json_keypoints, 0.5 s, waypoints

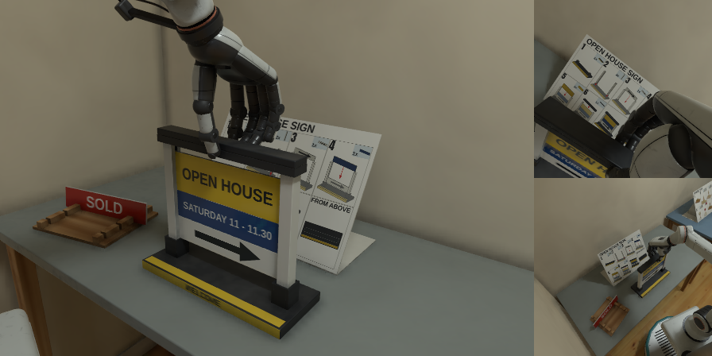R 514 71 281, -2 1 -100, 95 30 -1, 32, tips 22 37 177, 30 90 178, 6 91 177, -17 91 171, -39 105 155. Base. Camera 161 -524 467, 56 76 -34, 81 -59 2
{"arm": {"points": [515.7, 69.5, 400.7, 488.9, 63.0, 281.1, 538.4, 78.8, 280.4], "thumb": [21.7, 37.0, 176.9], "index": [29.9, 89.9, 178.1], "middle": [5.8, 90.7, 177.1], "ring": [-17.0, 91.3, 171.5], "little": [-39.2, 105.5, 155.2]}, "base": [0.0, 0.0, 0.000]}

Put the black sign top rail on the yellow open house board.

{"arm": {"points": [515.6, 69.3, 391.5, 495.9, 65.0, 271.8, 531.5, 76.4, 271.4], "thumb": [22.0, 45.2, 175.5], "index": [28.9, 83.7, 176.9], "middle": [5.7, 87.7, 176.7], "ring": [-17.4, 91.6, 171.5], "little": [-39.2, 106.3, 155.3]}, "base": [-0.1, 0.0, 0.000]}
